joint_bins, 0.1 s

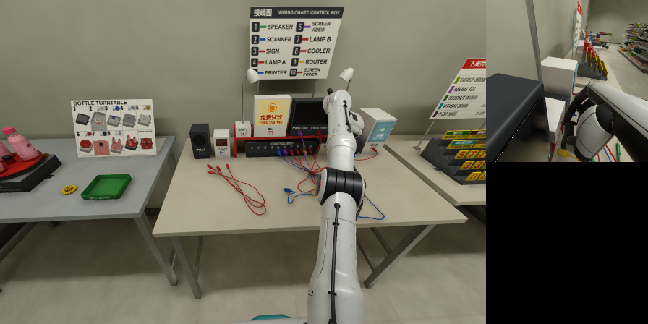R joints 21 60 23 -51 73 69, 880 -398 149, 50 -3 -86, -6 -100 0, 0, tips 18 53 154, 27 79 157, 9 64 89, -15 61 80, -31 60 72. Torso joints 341. Base. Head -3 37. Camera 27 151 622, 80 -4 -60, -5 -100 0

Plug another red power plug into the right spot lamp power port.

128 128 128 128 128 128 1 128 128 128 128 128 128 128 128 128 128 128 128 128 128 128 128 128 128 128 128 128
